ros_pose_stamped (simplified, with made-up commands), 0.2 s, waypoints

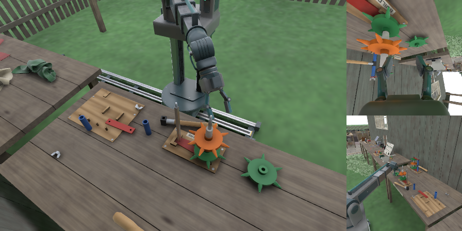R 675 530 942, 43 53 -73, -78 62 -1, 58. Base. Camera 1124 645 1465, -53 -38 -76, -51 86 -7
pose: {position: {x: 0.6753, y: 0.5303, z: 0.9416}, orientation: {x: -0.403, y: 0.837, z: 0.158, w: 0.335}}
gripper: {position: 0.0583}
base: {forward: 0.0000, left: 0.0000, turn_left: 0.000}

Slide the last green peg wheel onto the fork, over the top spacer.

pose: {position: {x: 0.6947, y: 0.6418, z: 0.9070}, orientation: {x: -0.413, y: 0.830, z: 0.166, w: 0.336}}
base: {forward: 0.0001, left: -0.0003, turn_left: 0.000}
